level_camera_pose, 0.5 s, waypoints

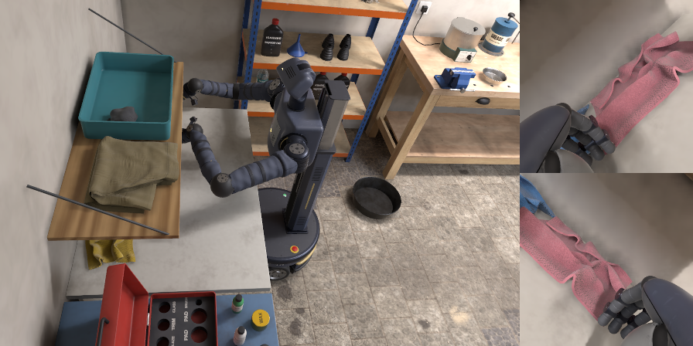R -300 1358 1580, -30 95 -10, -90 -32 -30, 32, tips 15 23 124, 21 71 125, 4 70 125, -12 71 122, -28 73 109. L -275 1357 1344, -29 96 2, 95 29 -10, 32, tips 15 -23 125, 21 -70 125, 4 -71 125, -12 -71 122, -28 -74 109. Base. Camera 2204, 10 73 68, 99 -13 0
R425839645470595490410468470032t500500500i500500500m500500500r500500500l500500500 L431839586471596502595529490032t500500500i500500500m500500500r500500500l500500500 B500500500

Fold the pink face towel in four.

R403844640484599495406484469033t500499500i500501500 L408844584484599502598516490032i500501500m500501500
